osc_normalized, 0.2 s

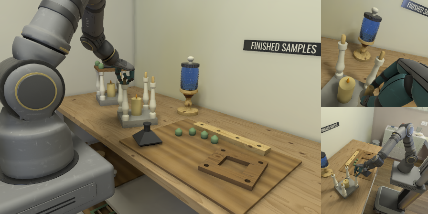R 461 303 1010, 21 37 -90, 87 -49 0, 5, tips 14 25 105, 13 49 105, 6 36 59. Base. Camera -38 -480 1199, 63 72 -30, 76 -65 2

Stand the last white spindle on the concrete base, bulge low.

[0.000, 0.000, 0.000, 0.000, 0.000, 0.000, 0.95, 0.000, 0.000, 0.000, 0.000, 0.000, 0.000, 0.000, 0.000, 0.000, 0.000, 0.000, 0.000]
